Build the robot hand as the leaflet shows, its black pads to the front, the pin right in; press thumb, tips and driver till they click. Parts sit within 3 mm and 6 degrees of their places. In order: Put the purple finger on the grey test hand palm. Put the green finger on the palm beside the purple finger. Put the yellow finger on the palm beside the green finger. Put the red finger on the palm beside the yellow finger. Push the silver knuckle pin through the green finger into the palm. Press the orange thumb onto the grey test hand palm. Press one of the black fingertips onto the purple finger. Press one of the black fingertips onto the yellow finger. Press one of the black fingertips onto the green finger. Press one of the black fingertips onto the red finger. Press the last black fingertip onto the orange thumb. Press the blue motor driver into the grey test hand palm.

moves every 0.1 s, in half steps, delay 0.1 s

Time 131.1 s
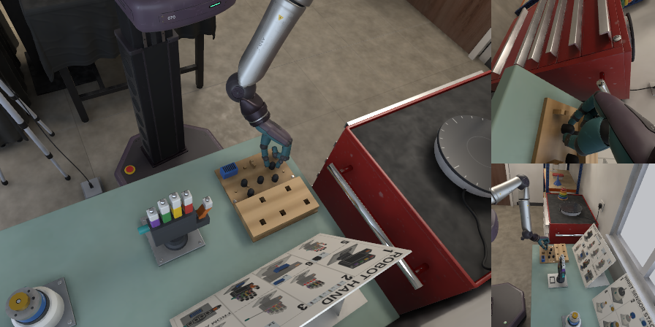C557 R541704382498585447600500497006t515531625i516560627m507543574r490540566l479539559e545580431

Rt502515495i503485494m500500497r500500497l501500497
Rt502517495
R496498500t502517495i503485495m500500497r500500497
R493486498502500499500m500500497r500500497l501500498
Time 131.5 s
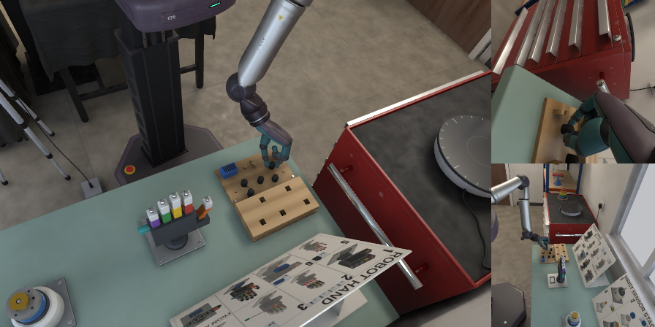C557 R541704382498585447600500497004t515532624i517558625m507544571r490540563l479539557e545579431

R488468496m500500497l500500498
R470446488500504500500m500500497r500500497l500500498
R450432480500508500500i501484494m500500497l500500498
R433420469500516500500
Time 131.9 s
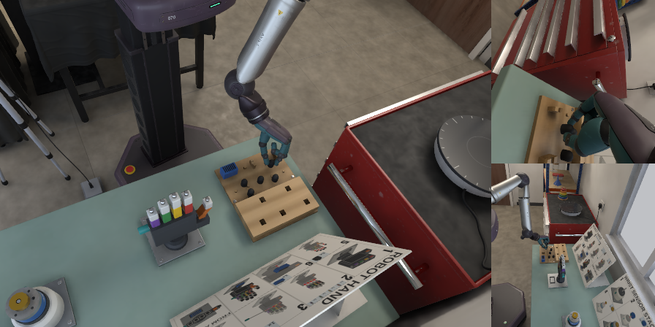C557 R538697381497585447600500496004t515532624i517559626m507544567r490540560l479539554e543572429

R426416461500522500500t503516495m500500497r500501497l500501498
R421414454500526500500
R420414451500526500500e459424481
R421416448500526500500i503485494m500501498r499501499l500501499
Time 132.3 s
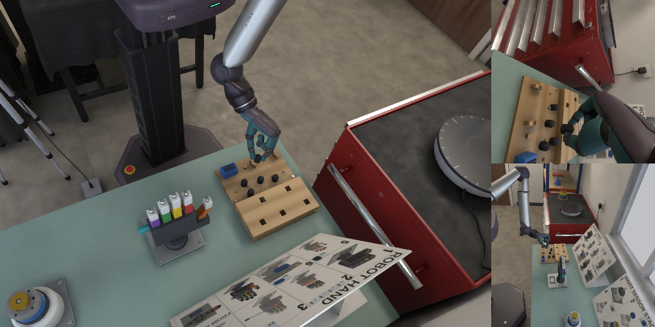C557 R525682374491585448598500483004t515532624i516558626m507544564r490541557l479540552e536558425

R422416446500526500500
R424418443500526500500
R423420441500526500500r500502499l500501499
R421422437500528500500
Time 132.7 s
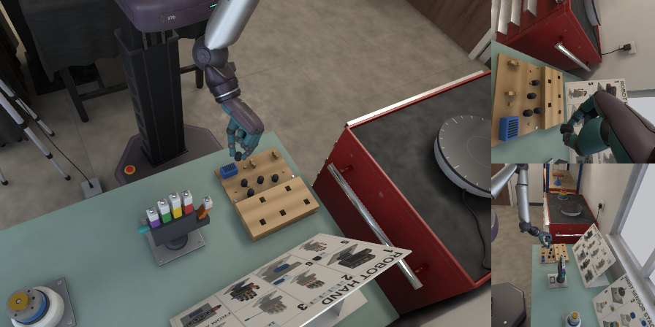C557 R511667364483585451594500467004t516532625i517558625m507545563r490542556l478541551e526544421

R423422435500528500500
R424424432498526501500
R424428428498526501500
R423432424500526500500e439454497
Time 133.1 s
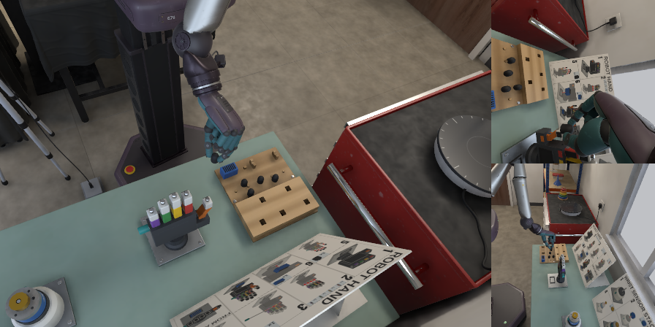C557 R497654352475585454588500452004t516532625i517558625m507545563r490543556l478542551e513532420

R424434421500526500500e440462494
R425440417500528500500
R426450414499528503500
R430472413499524503500
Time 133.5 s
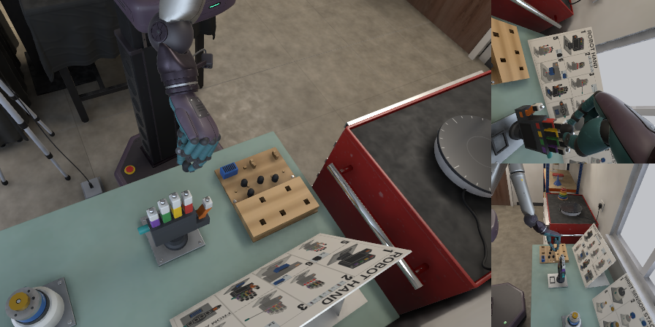C557 R484643337467585459578500438004t516532625i517558625m507545563r490543556l478542551e503526418

R436494419500522500500
R450526435500516500500
R466548453500512500500
R482558475498506501500
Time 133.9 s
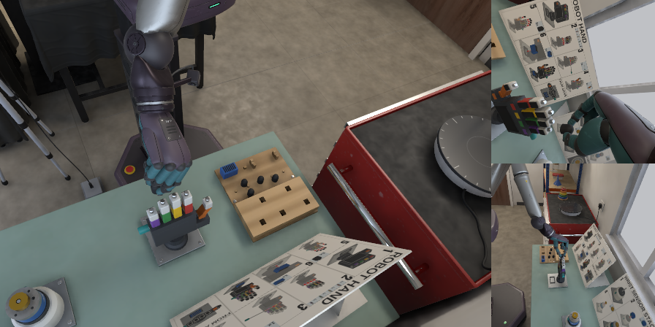C557 R473643324462585464570501428004t516532625i517558625m507545563r490543556l478542550e501531407

R491552488
R496532500
R499514503
hold
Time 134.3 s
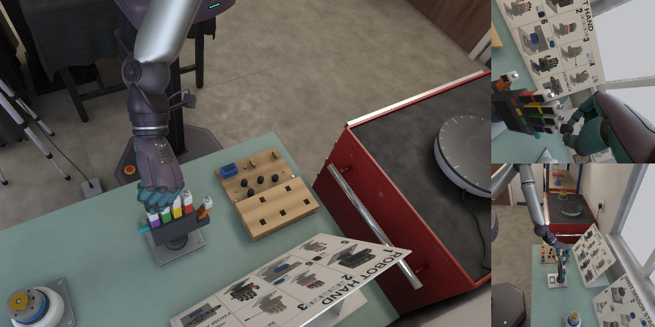C557 R471651321461585464568501427004t516532625i517558625m507545563r490543556l478542550e504538403

hold
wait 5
R501498502
hold
hold
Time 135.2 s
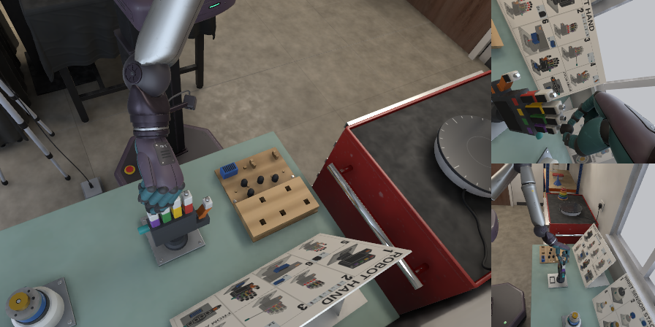C557 R472652321461585464568500427004t516532625i517558625m507545563r490543556l478542550e504538403

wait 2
R498500501499500498500
R496500500
R496504500
R498508501t503517494i502486495
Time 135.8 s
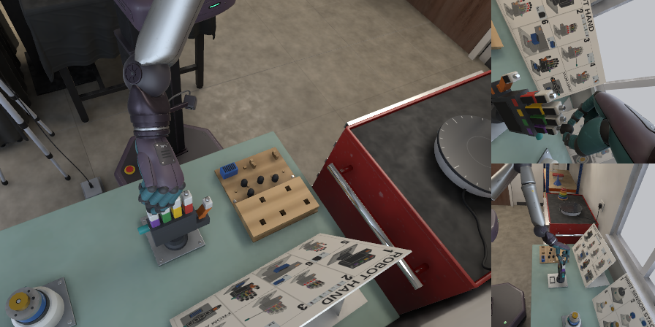C557 R472652321462585464568500427004t516532625i517558625m507545563r490543556l478542550e504538402

R499510503
R499510503
R499510503
R498510501
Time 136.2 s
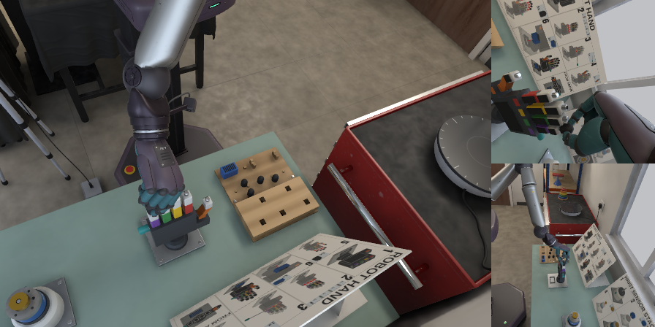C557 R472654321462585464568500427004t517533624i517559626m507545563r490543556l478542550e505540401

Re512512498
hold
hold
hold
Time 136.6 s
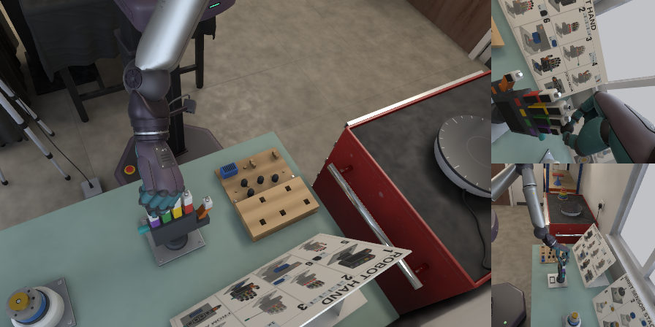C557 R472654321462585463568500427004t516533624i517559626m507545563r490543556l478542550e506541401

R497508503t502518494i502482493
R497512503t503520493i503480492
R497514503i503480492
R498516501
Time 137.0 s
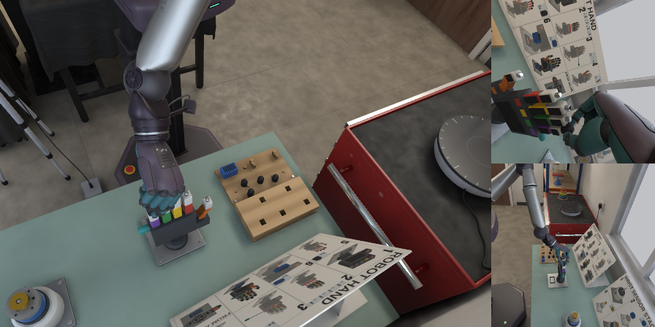C557 R472655321462585463568499427004t515533624i518559626m507545563r490543556l478542550e507542401

R498516501500500500500
hold
Rt506521493
R496512501
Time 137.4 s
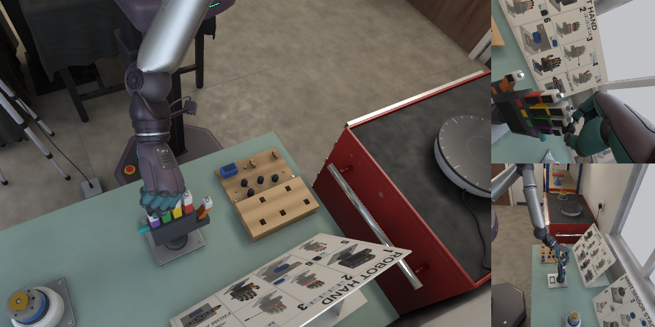C557 R472655321462584463568499427004t513533624i517559626m507545563r490543556l478542550e507543400

R496506501
R496502501t507521493
R496502501
hold
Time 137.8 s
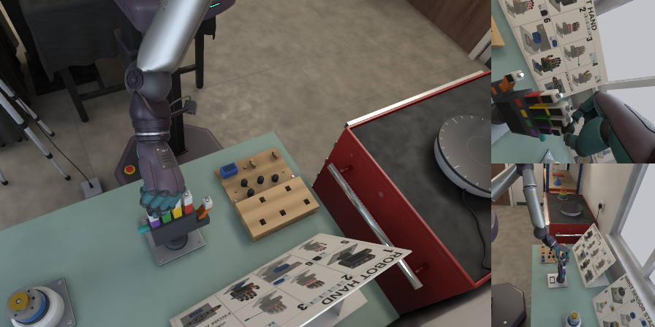C557 R472655321462585463568499427004t515533624i517559626m507545563r490543556l478542550e507542401

R496504501
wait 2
Rt503511497i500490497
R496502501t499500500i500499500
Rt500498500i500502500
R497498503t500496500i501504500
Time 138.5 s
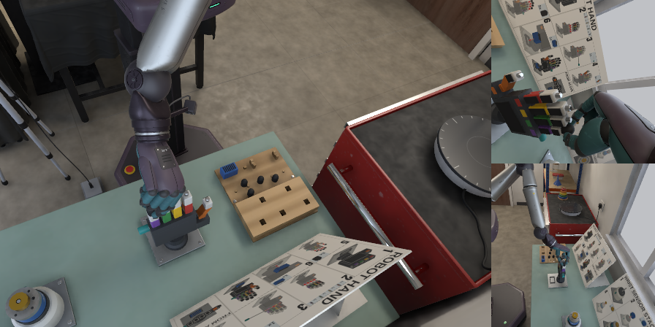C557 R472655321462585463569499427007t514531624i517560626m507545563r490543556l478542550e507542401

R500482506t501493500i500509500m500500502r500499502l500499501
R509462512500498500500t501499500i499503500m500499505
R531448525500492500500t500496500i499505500m500499506r500498506l501498505
R554448542500484500500i499502499m500500506r500499504l501499504
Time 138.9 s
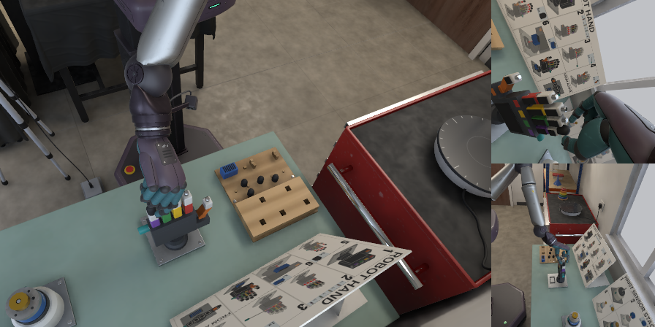C557 R474650323462585463570499428013t515527624i516566626m507544567r490542558l478541552e505537405

R577466559500478500500t500498500m499500506l501499506
R590490569500474500500m499500505r500500502
R597514573500472500500r500500502l500499504
R597532573502470499500i499500500m500500502l500500502e548512538
